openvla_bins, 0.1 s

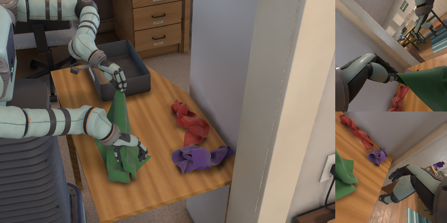R -114 140 1267, 0 77 64, 98 -13 16, 50, tips 13 8 105, 18 70 105, 4 71 105. L -155 -76 1427, 42 84 34, -73 9 67, 0, tips 13 -33 105, 18 -41 105, 6 -39 105. Base. Camera 1877, 0 -78 -63

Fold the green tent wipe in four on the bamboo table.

128 128 128 128 128 128 159 128 128 128 128 128 128 128 128 128 128 119 128 127 127 126 0 128 128 128 128 128 128 128 128 128 128 128 128
